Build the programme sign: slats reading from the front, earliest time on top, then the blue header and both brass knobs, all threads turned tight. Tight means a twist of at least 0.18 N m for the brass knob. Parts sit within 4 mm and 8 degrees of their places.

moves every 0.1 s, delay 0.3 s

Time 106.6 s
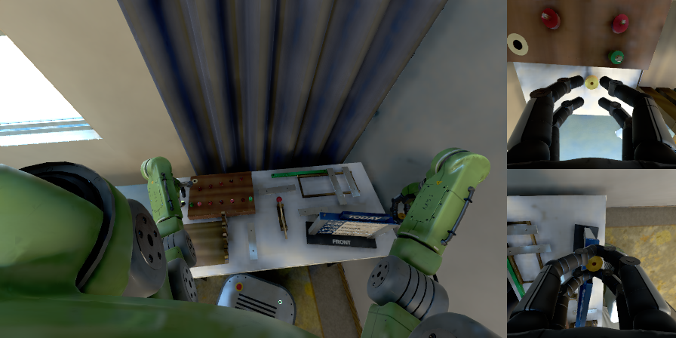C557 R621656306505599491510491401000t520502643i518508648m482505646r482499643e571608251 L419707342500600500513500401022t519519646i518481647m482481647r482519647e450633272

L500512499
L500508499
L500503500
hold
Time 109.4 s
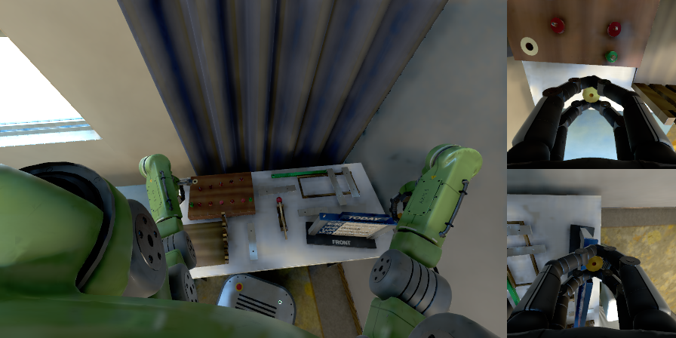C557 R621656306506599484511484402000t520502643i518508648m482505646r482499643e572605253 L420698342500600501512501401000t520502645i518496645m482496645r482503646e452631270

L554483501499533499500
L554483501500533499500
L553484501500532499500
L554485501500532499500
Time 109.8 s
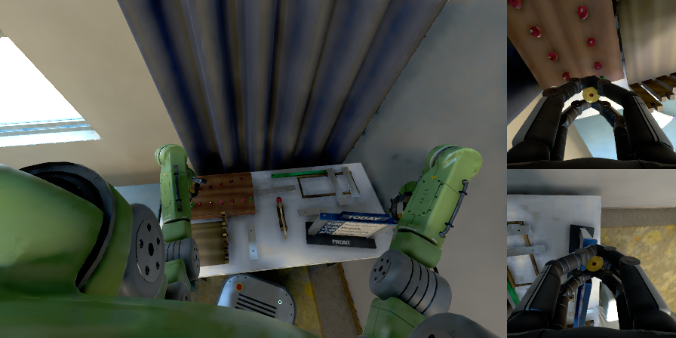C557 R621656306506599484511484402000t520502643i518508648m482505646r482499643e572605254 L440687343499600500471500404000t520502645i518496645m482496645r482503646e456629267

L554485498499532499500
L554485495499532499500
L554485492500533500500
L553486489500533500500
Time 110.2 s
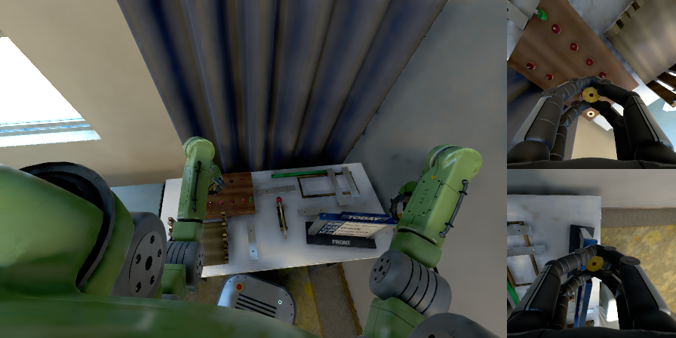C557 R621656306506599484511484402000t520502643i518508648m482505646r482499643e572605254 L463680343499600501430500429000t520502645i518496645m482496645r482503646e458628266

L552486485500532499500
L551485482499532499500
L549485479499532499500
L548484477499532499500
